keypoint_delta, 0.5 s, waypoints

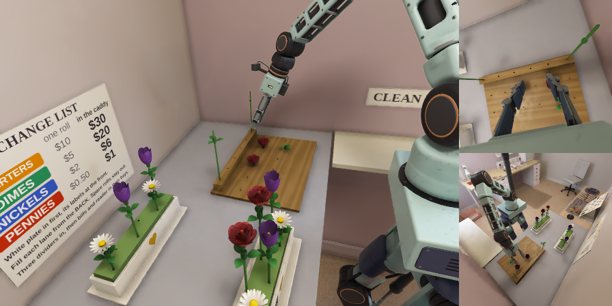R 63 457 915, -38 92 9, 34 5 94, 55. Base. Camera 615, -4 54 84, 100 8 0

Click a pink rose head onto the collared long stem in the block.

R541576537488493503473486508 B500500500
